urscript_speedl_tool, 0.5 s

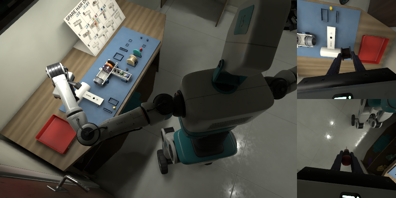R 597 800 713, 0 100 0, -100 0 1, 29. L -410 932 457, -11 99 0, -19 -2 -98, 41. Base. Camera 1091, 0 90 44, 100 0 0

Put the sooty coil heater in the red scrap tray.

speedl(in_tool([0.000, 0.000, 0.000, 0.00, 0.00, 0.00]), a=5) # right
rq_move(255) # right
speedl(in_tool([-0.083, 0.248, 0.023, -0.02, -0.12, -0.28]), a=5) # left
rq_move(193) # left
set_base([0.000, 0.000, 0.000])
